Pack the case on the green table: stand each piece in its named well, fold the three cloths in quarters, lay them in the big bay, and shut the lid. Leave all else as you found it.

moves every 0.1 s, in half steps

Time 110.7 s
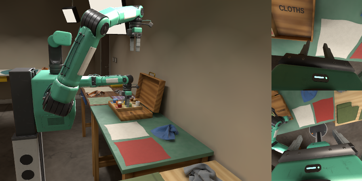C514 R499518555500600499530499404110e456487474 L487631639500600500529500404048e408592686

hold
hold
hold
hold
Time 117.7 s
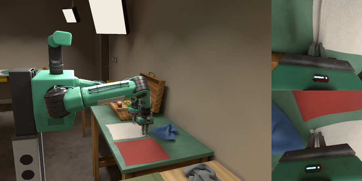C514 R522666583500600500406500467015e506561505 L504664635500600500406500467014e421604677

R496504497
hold
R498504498500500500495 L496506497500500500495
hold
hold
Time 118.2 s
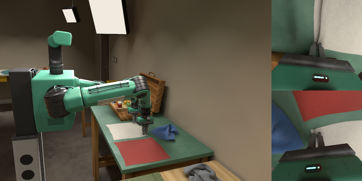C514 R522666583501600500406501466009e506561505 L504665635501600500406500467009e421604677

L498504498
R496504497500500502495 L498504498500500500495
R496506497500500502495
hold
R496504497 L498506500
hold
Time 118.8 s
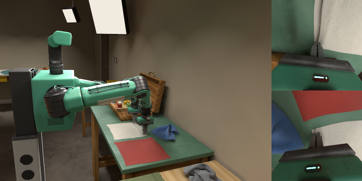C514 R521666583500600500406500466003e506561505 L504664635501600500406501467003e421604677

L498506498500500502490
R498504498500500500500
L498504498
hold
R498506498
hold
R499504496
L498506498
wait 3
R498506498 L498504500
hold
hold
R498504498 L498506498
hold
hold
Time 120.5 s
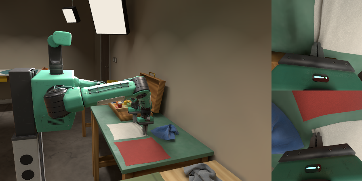C514 R522666583500600500406500466003e506561505 L504664635500600500406500467003e421604677

L498504498
hold
hold
hold
L498506498
hold
hold
L498504498
R498506498
hold
L498506498
R499504496
hold
hold
L498504498
R498506498
hold
R498504498
L498506500
hold
hold
L498504498
hold
L498506498
hold
hold
hold
R498506498 L498504498
hold
hold
R498504498 L498506498
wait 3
R497500495 L496500497
R495494495 L495494497
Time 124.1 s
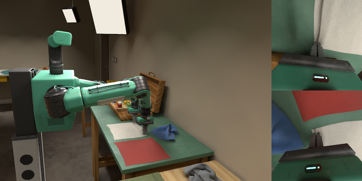C514 R521666583500600500406500466003e506561505 L504664635500600500406500467003e421604677

R489482494 L489482496
R483468492502500498500 L483470492502500498500
R478460489503500496500 L475462491503500496500
R472460488501500496500 L472460488501500496500
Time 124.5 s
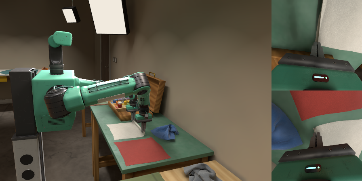C514 R518659582502600501406502466003e506556502 L500658634502600501406502467003e419602679

R467464489501500496500 L470460488501500496500
R467466489501500496500 L470464488501500496500
R468466487503500495500 L468468487504500493500
R466468485504500491500 L466470487504500491500
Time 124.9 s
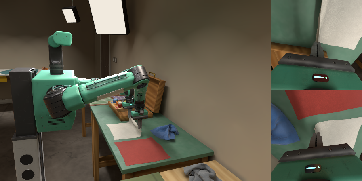C514 R511652580506600502406506466003e504547500 L493651632506600503406507467003e414599682

R462470484504500489500 L462472484504500489500
R460474486504500489500e481454504 L462474484504500489500
R460478486504500489500 L460478486504500491500
R460482486504500489500 L460482486502500490500
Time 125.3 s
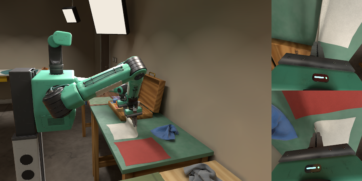C514 R503647577514599506407515467003e500536500 L485646629514599505407515467003e407597685

R457490483502500488500 L458490483502500488500
R457498483502500490500e490484508 L457498483504500489500
R458506485504500491500e499502504 L457506483504500489500
R460514486504500489500e498502512 L460512484504500489500
